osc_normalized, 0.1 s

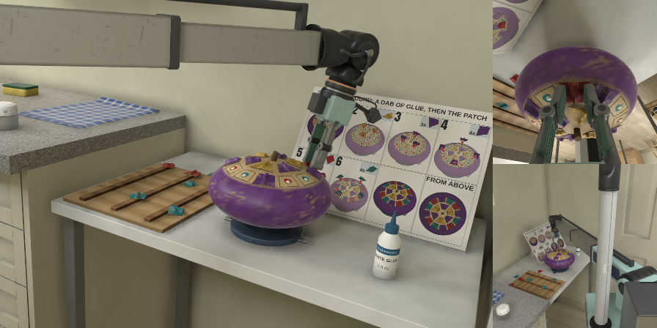R 849 420 952, -23 -7 -97, 28 -96 0, 24. Base. Camera 683 -514 1215, 3 96 -29, 100 -1 8

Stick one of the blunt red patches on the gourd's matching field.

[-0.006, 0.024, 0.044, 0.000, 0.000, 0.000, 0.50, 0.000, 0.000, 0.000]
